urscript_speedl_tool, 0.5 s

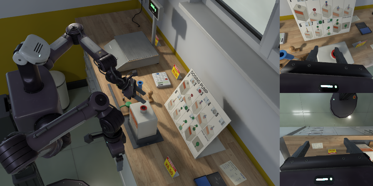R -72 961 635, 0 100 0, -41 0 91, 110. L 49 1094 1087, 73 68 0, 0 0 -100, 51. Base. Camera 2248, 2 70 71, 100 -3 0

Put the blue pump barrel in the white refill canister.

speedl(in_tool([0.000, 0.002, -0.001, 0.00, 0.00, 0.00]), a=5) # right
rq_move(0) # right
speedl(in_tool([-0.018, -0.220, -0.030, 0.33, 0.10, -0.28]), a=5) # left
rq_move(136) # left
set_base([0.000, 0.000, 0.000])
